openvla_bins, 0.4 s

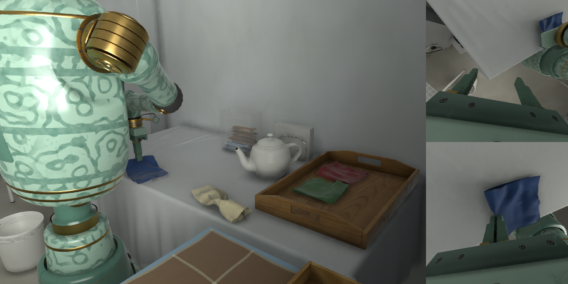R -280 58 1289, 9 96 25, 56 16 -81, 3. L -431 -214 1391, 6 95 31, 2 31 -95, 81. Base. Camera 495, -5 -95 -31

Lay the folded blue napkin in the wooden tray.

130 114 119 123 129 126 13 128 128 128 128 128 128 189 128 128 128
